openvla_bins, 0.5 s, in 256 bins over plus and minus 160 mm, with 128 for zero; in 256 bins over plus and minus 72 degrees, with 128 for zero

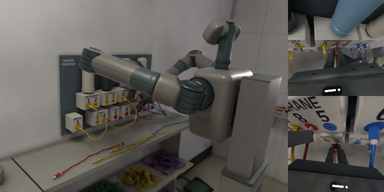R -59 109 1510, -61 73 31, 59 16 79, 13. L -81 9 1449, -19 61 77, 64 -52 57, 14. Camera 590, 6 -97 -25

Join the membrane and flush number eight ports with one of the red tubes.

127 129 129 129 128 128 0 127 128 129 128 128 128 0
